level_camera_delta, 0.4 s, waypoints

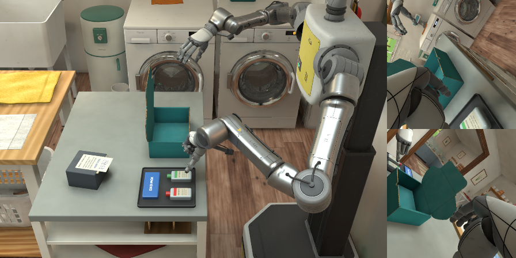R -9 876 1714, -42 90 -11, -58 -36 -73, 94, tips 10 -4 134, 25 106 136, 6 107 135, -11 107 131. L -10 992 1177, -41 91 0, 1 0 -100, 61, tips 10 2 134, 16 -103 137, 7 -47 80, -11 -43 72. Base. Camera 1084, 0 59 81, 100 0 0

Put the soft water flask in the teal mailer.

R500500500500500500469t503517500i500483500m500482500r500482500 L485530500500499500486t502490500i500509499m500500501r500500500 B500499500
